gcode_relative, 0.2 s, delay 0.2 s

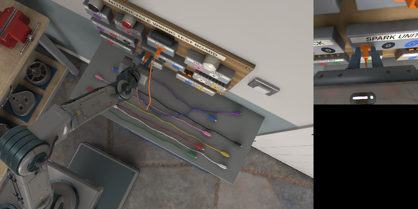R 697 -66 237, 81 -2 -59, -2 -100 1, 23. Base. Camera 398 -256 1335, 14 7 -99, 45 -89 0

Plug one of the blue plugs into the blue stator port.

G91 G1 X-11.3 Y1.2 Z5.1
